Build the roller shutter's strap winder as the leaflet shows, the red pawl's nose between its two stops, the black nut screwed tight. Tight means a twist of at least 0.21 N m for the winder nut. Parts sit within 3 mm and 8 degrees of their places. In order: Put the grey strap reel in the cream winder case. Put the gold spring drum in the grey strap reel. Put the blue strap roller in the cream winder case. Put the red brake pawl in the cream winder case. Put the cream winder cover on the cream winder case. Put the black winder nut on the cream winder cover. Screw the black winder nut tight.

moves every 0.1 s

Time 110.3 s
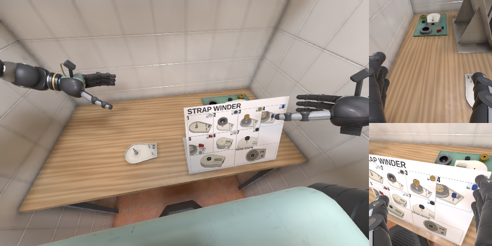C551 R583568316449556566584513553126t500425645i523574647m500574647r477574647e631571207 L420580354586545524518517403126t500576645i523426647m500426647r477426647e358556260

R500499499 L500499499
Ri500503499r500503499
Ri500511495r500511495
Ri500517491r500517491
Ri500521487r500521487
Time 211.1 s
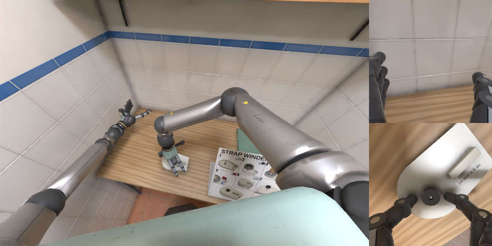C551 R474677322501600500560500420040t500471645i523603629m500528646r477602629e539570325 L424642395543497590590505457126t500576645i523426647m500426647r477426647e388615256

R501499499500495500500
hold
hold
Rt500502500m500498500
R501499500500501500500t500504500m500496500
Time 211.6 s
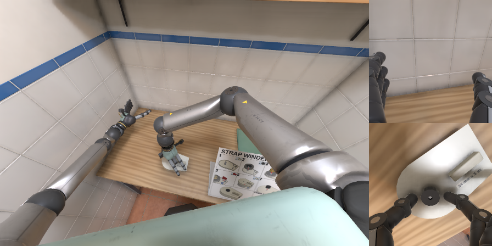C551 R474677322501600500563500423039t500471645i523603629m500528646r477602629e539570325 L424642395543497590590505457126t500576645i523426647m500426647r477426647e388615256

hold
R501500499500501500500t500504500m500496500
R501500499500502501500t500504500m500496500
R501499499500503501500t500504500m500496500
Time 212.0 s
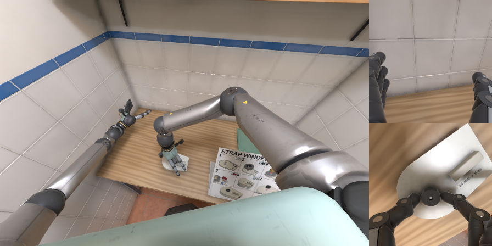C551 R474677322500600500562500421030t500475645i523603629m500523646r477602629e539570325 L424642395543497590590505457126t500576645i523426647m500426647r477426647e388615256

R501499499500505500500t500504500m500496500
R501499499500508500500t500504500m500496500
R500500499501518500500t500504500m500501500
R501501499501532500500t500503499i500499501m500494498r500499501
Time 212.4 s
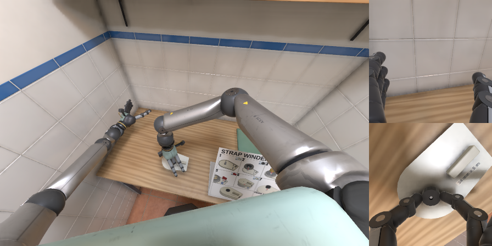C551 R474677322501600500548500412026t500479645i523603629m500522647r477602629e540572325 L424642395543497590590505457126t500576645i523426647m500426647r477426647e388615256

R501502499501541500500t500507497i500495505m500486495r500496504
R502503499501544500500t500511496i500494505m500479492r500494505
R501503499501544501500i500494505r500494505
R501502499501544501500i500492506r500494505
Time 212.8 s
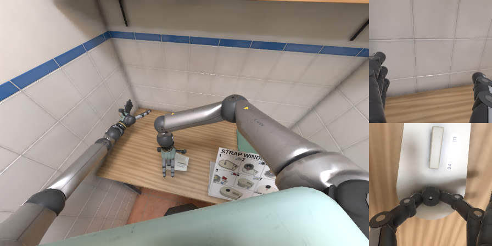C551 R474678322500600500486501401023t500479644i523595636m500520645r477597634e542578323 L424642395543497590590505457126t500576645i523426647m500426647r477426647e388615256

R501502499501545500500i500495504m500482494r500494505
R501502499501545500500r500493505
R501502499501545500500
R501502499501545501500
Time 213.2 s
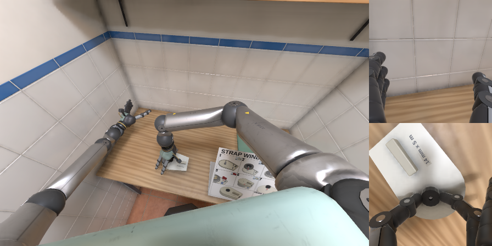C551 R474678322501600500426501432023t500479644i523590640m500520645r477590639e543583322 L424642395543497590590505457126t500576645i523426647m500426647r477426647e388615256

R501502499501545501500t500511496i500499501r500496503
R501502499501546500500r500495503
R501502499501544500500
R500502499501544500500r500499500
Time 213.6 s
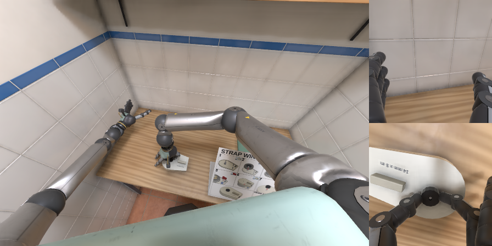C551 R474678322501600501400501493023t500479644i523588641m500519645r477585642e544588320 L424642395543497590590505457126t500576645i523426647m500426647r477426647e388615256

R501502499501545501500r500499500
R501502499501545501500r500498501
R501502499501545500500r500496502
R500502499501545500500
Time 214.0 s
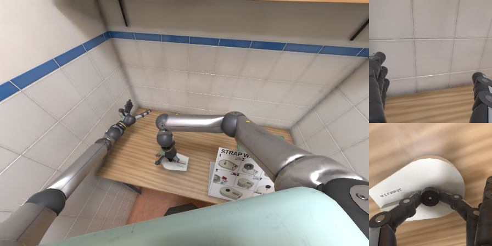C551 R474678322501600500419501559023t500479644i523587641m500519645r477583643e544592318 L424642395543497590590505457126t500576645i523426647m500426647r477426647e388615256

R500502499501544501500
R501502498501539501500t500508498m500489497
R501502498500522500500t500502500i500501500m500497500r500501500
R501502499500505500500t500499500m500500499
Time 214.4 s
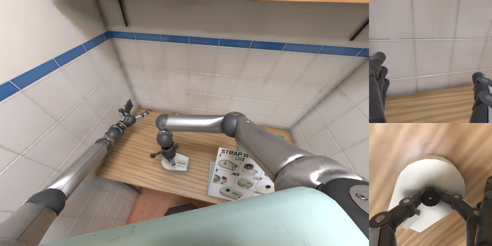C551 R474678322501600500459500591024t500478644i523588641m500520646r477582644e544592318 L424642395543497590590505457126t500576645i523426647m500426647r477426647e388615256

R501502499500497500500t500499500m500500499
R501500499500489500500t500501500m500499500
R501497499500474500500t500501500i500499501m500499500
R501495499499461500500t500498500i500498502m500502500
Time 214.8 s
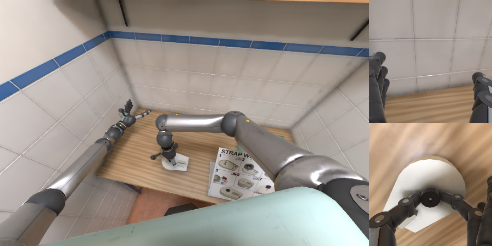C551 R474678322501600500442500582026t500477645i523588641m500521646r477582644e544591318 L424642395543497590590505457126t500576645i523426647m500426647r477426647e388615256

R501496499499455500500t500494500i500503498m500506500r500505497
R501497499499456500500t500492500i500509494m500507501r500512492
R501498499499456500500i500512491r500514491
R501499499499456500500t500497500i500511491r500513490
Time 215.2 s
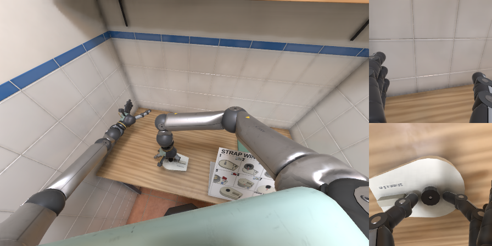C551 R474677322501600500404501527039t500471645i523594636m500527646r477592638e544587320 L424642395543497590590505457126t500576645i523426647m500426647r477426647e388615256

R502499500499455500500i500508494m500501500r500509492
R501499500499455500500i500505496r500506495
R502499499500456500500r500504496
R501499499500456500500i500501499r500503498
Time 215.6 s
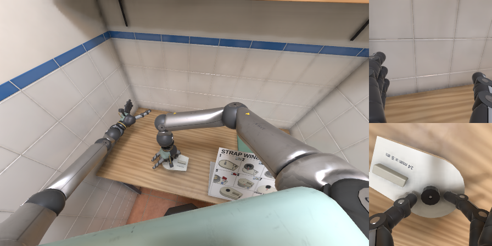C551 R474677322500600501408501461041t500470645i523602630m500528647r477601630e544583321 L424642395543497590590505457126t500576645i523426647m500426647r477426647e388615256

R501499500499455499500
R501499499499456499500
R501499499499457500500
R501499499499455500500
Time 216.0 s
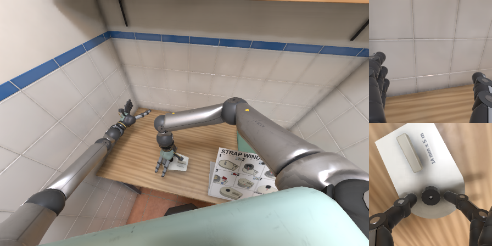C551 R474677322501600501453501412041t500470645i523601630m500528647r477603629e542579323 L424642395543497590590505457126t500576645i523426647m500426647r477426647e388615256

R501499499499455500500
R501499499499455500500
R502499500499456500500
R502500500499456500500
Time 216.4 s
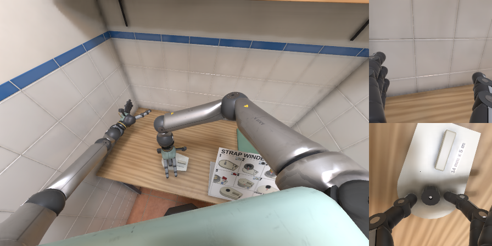C551 R474677322501600500520500402041t500470645i523601630m500528647r477603629e541574324 L424642395543497590590505457126t500576645i523426647m500426647r477426647e388615256

R501499499499456500500
R501499499499465500500
R501499499500481500500
hold
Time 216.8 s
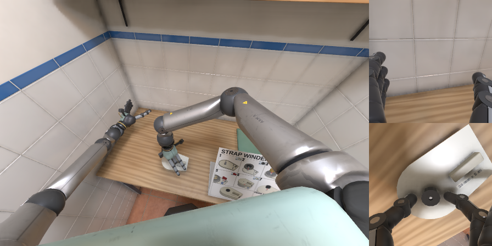C551 R474677322501600500564500423041t500470645i523601630m500528647r477603629e539570325 L424642395543497590590505457126t500576645i523426647m500426647r477426647e388615256

hold
hold
Rt500503500m500497500
R501499499500501500500t500505500m500495500
R501499499500502500500
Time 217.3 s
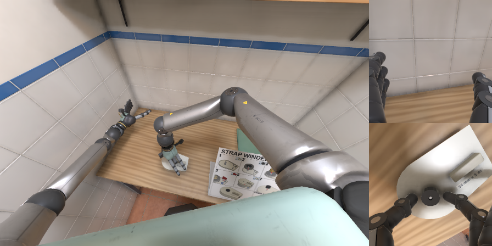C551 R474677322501600500564500423037t500472645i523601630m500526647r477603629e539570325 L424642395543497590590505457126t500576645i523426647m500426647r477426647e388615256

Rt500505500m500495500
R501499499500501500500t500504500m500495500
R501499499500502500500t500504500m500495500
R501500499500505500500t500504500m500495500
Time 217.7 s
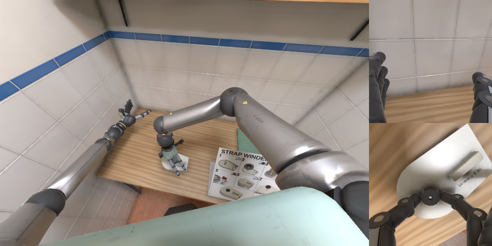C551 R474677322501600500562500422027t500477645i523601630m500521647r477603629e539571325 L424642395543497590590505457126t500576645i523426647m500426647r477426647e388615256

R501500499500509501500t500504500m500501500
R501500499501518501500t500502500m500496499
R501502499501532500500t500506498i500499501m500488496r500497502
R501502499501542500500t500510496i500496504m500480492r500494505
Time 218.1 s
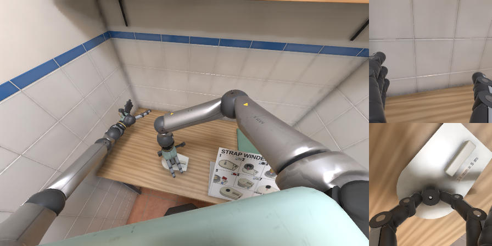C551 R474677322500600500537500407024t500478645i523601631m500520647r477602630e540574324 L424642395543497590590505457126t500576645i523426647m500426647r477426647e388615256

R501501499501545500500t500512496i500493506m500480492r500494505
R501501499501545500500t500512496i500492506m500480493r500494505
R501501499501545501500i500494505r500494505
R501502499501545501500i500494504r500493505
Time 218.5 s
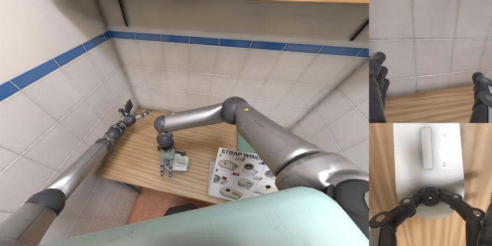C551 R474677322500600500470501404023t500479645i523593637m500519646r477595636e542580323 L424642395543497590590505457126t500576645i523426647m500426647r477426647e388615256

R501502499501546500500i500494504r500493505
R501502499501546500500
R501502499501545500500i500495503r500495503
R501502499501545500500
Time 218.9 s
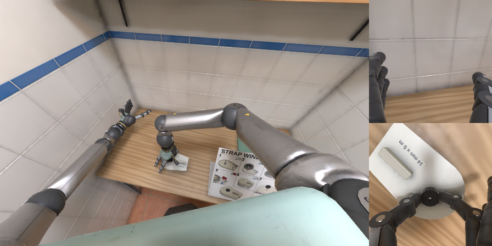C551 R474678322501600500416501446023t500479645i523587641m500519646r477588641e543585321 L424642395543497590590505457126t500576645i523426647m500426647r477426647e388615256

R501502499501544500500
R501502499501545501500i500497501r500498501
R501503499501546501500
R501502499501546500500i500497501r500497501
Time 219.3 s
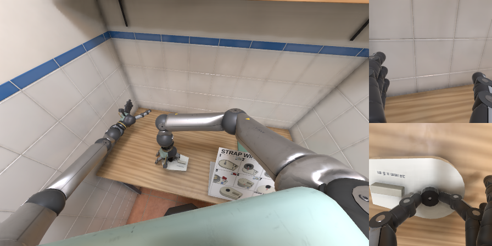C551 R474678322500600500401500511022t500478645i523583643m500518646r477585642e544590319 L424642395543497590590505457126t500576645i523426647m500426647r477426647e388615256

R501502499501545500500i500496502m500482493
R501502499501545500500i500495502r500497501
R501502499501545500500r500496502
R501502499501544500500
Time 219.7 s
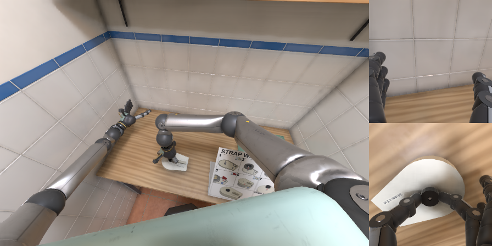C551 R474678322501600500430501571022t500478645i523578645m500518646r477581644e544592318 L424642395543497590590505457126t500576645i523426647m500426647r477426647e388615256

R501502498501540501500t500508497m500488496r500498501
R501502498501522501500t500502499i500501500m500497499r500501499
R501502498500505500500t500499500m500501500r500502499
R501502499500497500500
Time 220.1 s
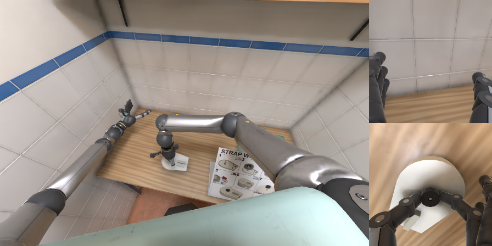C551 R474678322501600500460500592025t500478644i523579645m500520646r477580644e544592318 L424642395543497590590505457126t500576645i523426647m500426647r477426647e388615256

R501500499500489500500t500499500
R501497499499474500500t500499500m500499500
R501495499499461500500t500496500m500502500
R501495499499455500500t500492500i500509495m500507500r500508495
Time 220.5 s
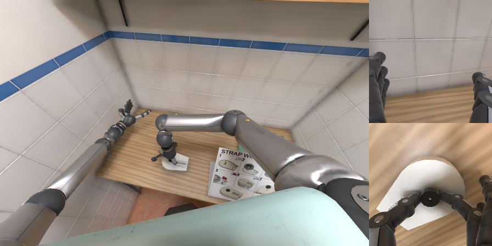C551 R474677322501600500430500571028t500476645i523579645m500521646r477581644e544590318 L424642395543497590590505457126t500576645i523426647m500426647r477426647e388615256

R502497499499456499500t500492500i500514492m500509500r500514492
R501498499499456500500t500496500i500516490m500506500r500515490
R501499499499455500500t500499500i500513491m500502500r500513491
R501499500499455500500i500511492r500505496
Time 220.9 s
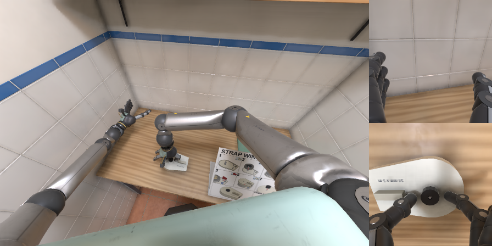C551 R474677322501600500401501511042t500470645i523594636m500529646r477596635e544586320 L424642395543497590590505457126t500576645i523426647m500426647r477426647e388615256

R501499500499456500500
R501499499499456500500i500504496r500504496
R501500499500456500500r500504497
R501499499500455500500i500501499
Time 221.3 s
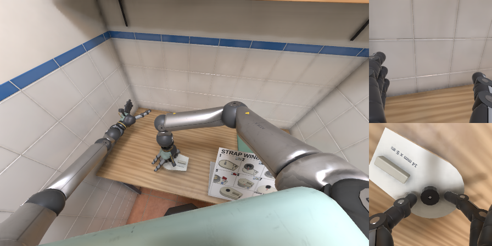C551 R474677322501600501416501446041t500470645i523600632m500528646r477599632e543582322 L424642395543497590590505457126t500576645i523426647m500426647r477426647e388615256

R502499499499456500500i500502498r500504497
R501499499499456500500r500502498
R501499499499456500500i500504496
R501499500499455499500i500503497
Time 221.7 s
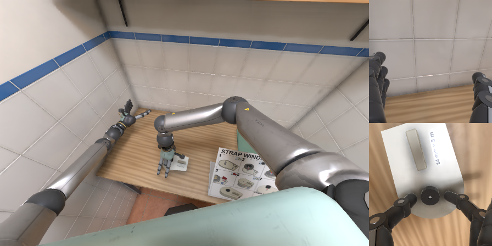C551 R474677322500600500468500405041t500470645i523599632m500528646r477601630e542578323 L424642395543497590590505457126t500576645i523426647m500426647r477426647e388615256

R501499500499456500500i500503498r500502498
R501499499499456500500
R502500499499456500500i500504496
R502499500499455500500i500502498
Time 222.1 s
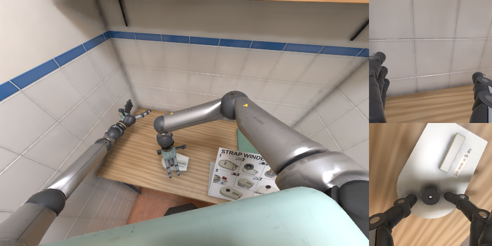C551 R474677322501600500535500406041t500470645i523601631m500528646r477601631e540573324 L424642395543497590590505457126t500576645i523426647m500426647r477426647e388615256

R501499500500464500500
R501499499500482500500
hold
hold
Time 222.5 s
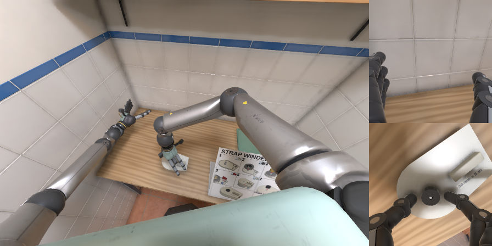C551 R474677322501600500564500423041t500470645i523602629m500528646r477601631e539571325 L424642395543497590590505457126t500576645i523426647m500426647r477426647e388615256

Rt500501500m500499500r500502498
Rt500504500m500495500
R501499499500501500500t500505500
R501499499500502500500m500495500
Rt500504500m500495500
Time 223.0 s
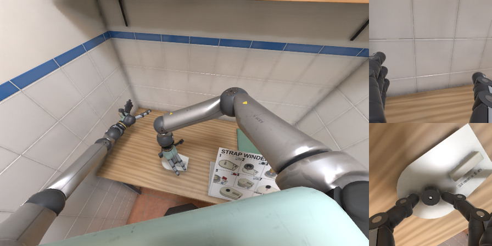C551 R474677322501600500562500422033t500474645i523602629m500524646r477600632e539571325 L424642395543497590590505457126t500576645i523426647m500426647r477426647e388615256

R501499499500502500500t500504500m500495500
R501499499500503500500t500504500m500495500
R501500499501507501500t500504500m500501500
R501500499501512501500t500504500m500501500
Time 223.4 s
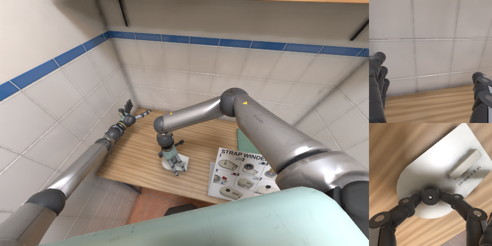C551 R474677322500600500558500418026t500477645i523602629m500521647r477600632e540571325 L424642395543497590590505457126t500576645i523426647m500426647r477426647e388615256

R501500499500525500500t500501500m500496499
R501501499500538500500t500505498i500497503m500488496r500501499
R501502499501543500500t500510496i500494505m500481493r500497502
R501503499502545500500t500512496i500494505m500480493r500494505
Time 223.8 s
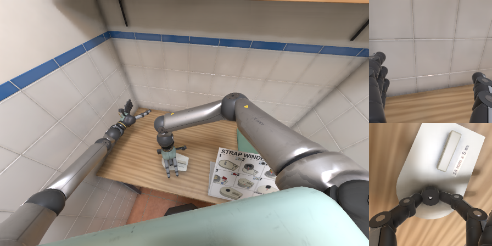C551 R474677322501600500511500401024t500479644i523600631m500520646r477598633e541576324 L424642395543497590590505457126t500576645i523426647m500426647r477426647e388615256

R501502499501545500500t500512496i500494505r500494505
R501502499501544500500i500494505m500482494r500496503
R501502499501545500500i500493505r500496503
R501502499501544500500
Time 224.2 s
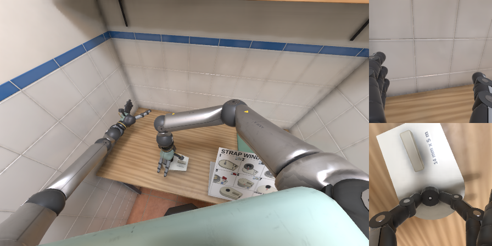C551 R474678322501600500445501416023t500479644i523593637m500519646r477592638e542582322 L424642395543497590590505457126t500576645i523426647m500426647r477426647e388615256

R501502499501544500500
R501502499501546500500i500495503
R501502499501545501500
R501502499501544500500i500495503r500499500
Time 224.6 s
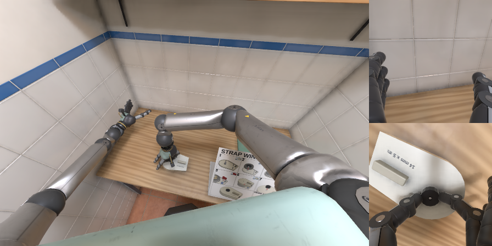C551 R474678322501600500405501469023t500479644i523587641m500519646r477590640e544587320 L424642395543497590590505457126t500576645i523426647m500426647r477426647e388615256

R501502499501545500500
R501502498501545500500
R501502498501545500500i500498501r500496502
R501502499501545500500i500498501r500494504
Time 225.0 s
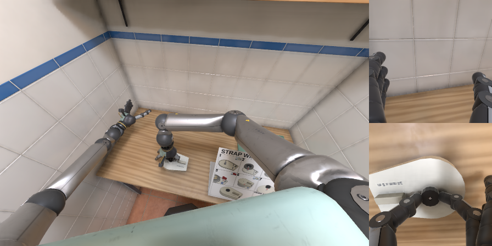C551 R474678322501600500407501536023t500479644i523584643m500519646r477588640e544592318 L424642395543497590590505457126t500576645i523426647m500426647r477426647e388615256

R501503498501545500500
R501502498501545500500
R501502498501545500500t500510497i500498501m500484495r500499500
R501502499501531500500t500505499i500499500m500493498r500501499
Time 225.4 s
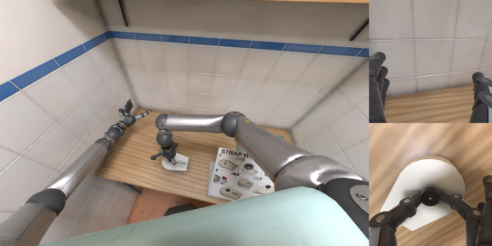C551 R474678322501600500451501587023t500479644i523583643m500519646r477582644e544592318 L424642395543497590590505457126t500576645i523426647m500426647r477426647e388615256

Rt500499500i500501500m500499500
R500503498500500500500m500501500
R500502498500494500500i500501500m500499500
R501498499500481500500i500499500m500499500
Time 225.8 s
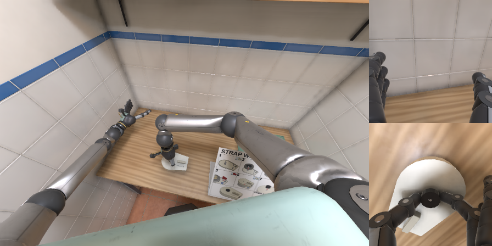C551 R474678322501600500458501591026t500477645i523584643m500521646r477584643e544592318 L424642395543497590590505457126t500576645i523426647m500426647r477426647e388615256

R501496499499466500500t500499500m500501500
R501495499499458500500t500495500m500504500
R501496499499456500500t500492500i500510494m500508500r500509494
R501498500499455500500i500513492m500507500r500513491
